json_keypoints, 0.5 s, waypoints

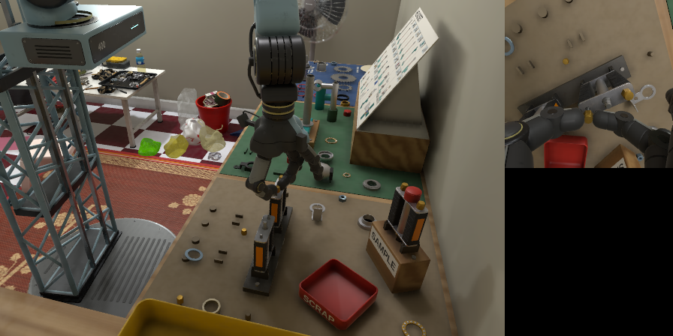R 611 -262 886, 3 0 -100, 61 79 2, 9, tips 0 -18 157, 30 106 171, 0 14 159, -30 106 170. Base. Camera 634 -916 1359, -10 84 -54, 99 12 0
{"arm": {"points": [607.3, -262.3, 1006.2, 602.0, -273.3, 885.9, 619.5, -250.6, 886.5], "thumb": [0.0, -17.7, 157.1], "index": [30.3, 106.1, 170.6], "middle": [0.0, 14.3, 159.4], "ring": [-30.3, 105.9, 170.3]}, "base": [0.0, 0.0, 0.000]}

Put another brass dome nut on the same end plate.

{"arm": {"points": [607.2, -261.5, 997.8, 602.4, -267.8, 877.6, 618.6, -256.1, 878.0], "thumb": [0.0, -16.0, 156.6], "index": [30.3, 105.8, 170.8], "middle": [0.0, 11.1, 157.8], "ring": [-30.3, 105.5, 170.5]}}
